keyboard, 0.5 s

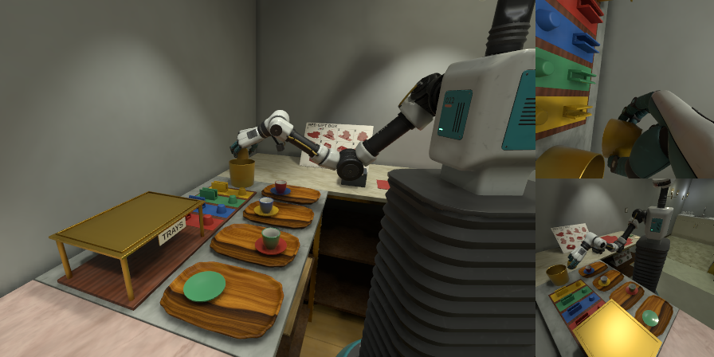R -105 244 1043, -31 69 65, -90 0 -43, 45, tips 15 16 124, 24 76 125, 6 76 126, -10 43 56, -22 41 51. Base. Camera 445, 1 32 95, 100 -2 0

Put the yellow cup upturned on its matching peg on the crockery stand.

> f50 x15 B 0 0 -0.1
